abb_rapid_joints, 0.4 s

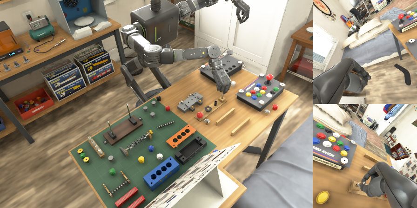R joints 103 16 -97 74 60 -76 78, 655 -59 876, -1 0 -100, 97 -25 -1, 0, tips 15 38 124, 17 56 126, 6 44 66, -10 40 58, -21 40 53. L joints 141 101 -101 125 77 -91 39, 369 462 993, 0 -1 -100, -95 -30 0, 0, tips 13 -45 121, 25 -48 125, 6 -54 126, -10 -42 61, -22 -40 55. Torso joints 195. Base. Camera 1192 -866 1735, -59 40 -70, 63 77 -10
T_ROB_R: MoveAbsJ [103.1,16.0,-96.9,74.1,60.2,-75.9,77.8], vmax, fine, tool0;
T_ROB_R: g_MoveTo 0.0;
T_ROB_R: Set_thumb [14.7,37.7,124.4];
T_ROB_R: Set_index [16.7,56.0,125.7];
T_ROB_R: Set_middle [6.3,43.8,66.2];
T_ROB_R: Set_ring [-9.7,40.5,58.3];
T_ROB_R: Set_little [-21.4,40.3,53.0];
T_ROB_L: MoveAbsJ [141.0,100.8,-101.1,124.7,76.9,-91.3,38.7], vmax, fine, tool0;
T_ROB_L: g_MoveTo 0.0;
T_ROB_L: Set_thumb [12.6,-45.4,121.0];
T_ROB_L: Set_index [24.7,-47.8,125.0];
T_ROB_L: Set_middle [5.8,-54.0,126.4];
T_ROB_L: Set_ring [-10.1,-41.7,60.8];
T_ROB_L: Set_little [-21.7,-40.2,55.0];
Set_torso [194.9];
Set_base [0.0,0.0,0.0];

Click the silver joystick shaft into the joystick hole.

T_ROB_R: MoveAbsJ [105.9,15.7,-95.1,79.5,63.2,-74.5,71.4], vmax, fine, tool0;
T_ROB_R: Set_thumb [17.7,52.8,119.4];
T_ROB_R: Set_index [18.5,40.9,119.8];
T_ROB_R: Set_middle [6.3,44.8,62.5];
T_ROB_R: Set_ring [-9.8,41.2,56.7];
T_ROB_R: Set_little [-21.4,41.3,51.0];
T_ROB_L: MoveAbsJ [141.2,100.8,-100.9,124.6,77.0,-91.5,38.6], vmax, fine, tool0;
T_ROB_L: g_MoveTo 0.4;
T_ROB_L: Set_thumb [13.5,-44.0,122.1];
T_ROB_L: Set_index [23.5,-46.9,125.0];
T_ROB_L: Set_middle [5.7,-51.5,125.2];
T_ROB_L: Set_little [-21.0,-40.2,54.2];
Set_torso [193.8];
Set_base [0.0,0.1,0.0];
